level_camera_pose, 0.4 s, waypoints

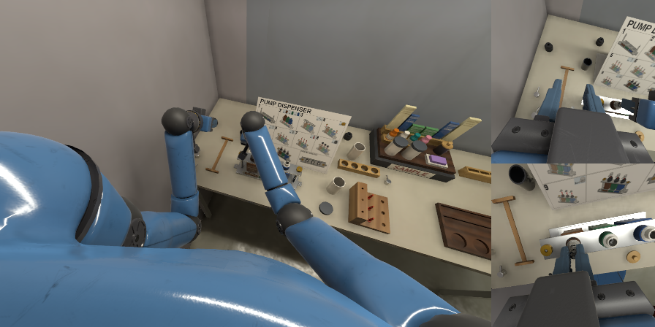R 40 659 479, 8 97 24, 95 0 -30, 12. L -141 531 515, 19 71 68, 96 0 -27, 38. Base. Head 18 58. Camera 1653, 0 85 53, 100 0 0
R510665370508597524595500470012 L465633379519571568596500473038 B500500500 E500500

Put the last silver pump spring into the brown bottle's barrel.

R510671370507597525595500470009 B499499500 E499500
